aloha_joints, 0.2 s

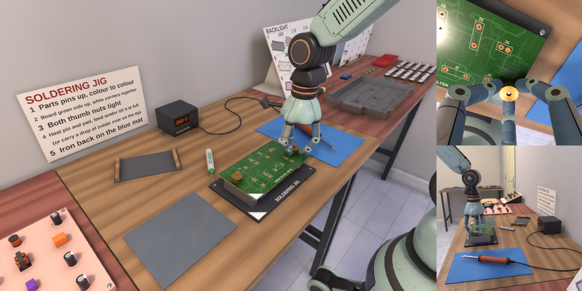R joints 12 -4 131 4 42 88, 300 -63 883, 0 0 -100, -21 -98 0, 21, tips 0 -18 146, 15 9 146, -16 9 147. Torso joints 153. Base. Camera 81 491 1269, 55 -62 -56, -76 -65 -2
[0.207, -0.068, 2.283, 0.065, 0.738, 1.529, 0.15, 0.000, -0.018, 0.146, 0.015, 0.009, 0.146, -0.016, 0.009, 0.147, 0.153, 0.000, 0.000, 0.000]

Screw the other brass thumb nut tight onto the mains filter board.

[0.207, -0.071, 2.284, 0.068, 0.738, 2.011, 0.04, 0.000, -0.013, 0.144, 0.008, 0.006, 0.143, -0.008, 0.003, 0.143, 0.153, 0.000, 0.000, 0.000]
